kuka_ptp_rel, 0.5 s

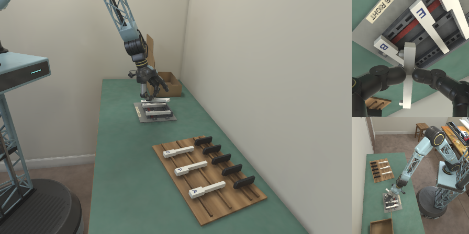R joints -29 40 12 114 -63 16 22, 614 409 111, 33 11 -94, 23 95 20, 8, tips 0 -19 159, 30 105 172, 0 13 161, -30 95 176. Torso joints 579. Base. Camera 879 -593 555, -12 87 -47, 98 18 10

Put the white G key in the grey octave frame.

PTP_REL {A1 -10.65, A2 -0.43, A3 -12.21, A4 2.77, A5 -23.57, A6 -2.50, A7 41.60}
GRIP(0.0)
